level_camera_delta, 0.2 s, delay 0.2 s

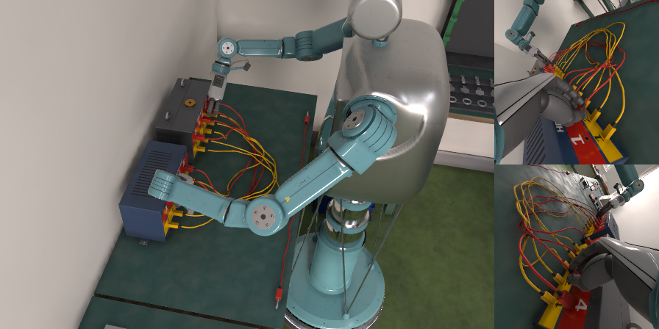R -85 1168 1343, -20 98 4, -19 0 -98, 10, tips 15 36 124, 23 59 125, 5 63 126. L -167 1166 925, -18 98 7, -37 0 -93, 11, tips 16 -35 124, 23 -60 126, 6 -62 126. Base. Camera 2048, 2 73 68, 100 -3 0

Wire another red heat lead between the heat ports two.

R496499501500501501514t500492501i502507501m502503500 L498500500500500500513t500508500i501493500m501495499 B500500500
